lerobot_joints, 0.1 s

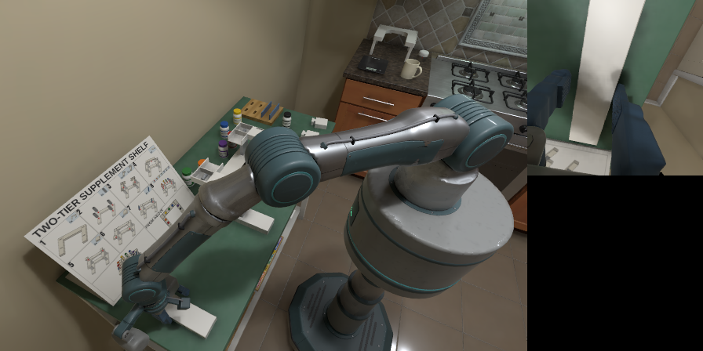R joints -46 82 54 0 44 44, 521 501 23, 0 0 -100, -4 100 0, 65. Torso joints 434. Base. Camera 205 615 844, 29 -63 -72, -89 -45 4
{"j1.pos": -45.6, "j2.pos": 82.3, "j3.pos": 53.6, "j4.pos": -0.1, "j5.pos": 43.9, "j6.pos": 43.6, "grip.pos": 73, "t1.pos": 434.3, "forward.pos": 0.0, "left.pos": 0.0, "turn_left.pos": 0.0}

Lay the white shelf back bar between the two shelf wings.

{"j1.pos": -45.6, "j2.pos": 82.7, "j3.pos": 53.6, "j4.pos": -0.2, "j5.pos": 43.3, "j6.pos": 43.6, "grip.pos": 73, "t1.pos": 434.3, "forward.pos": 0.0, "left.pos": 0.0, "turn_left.pos": 0.0}
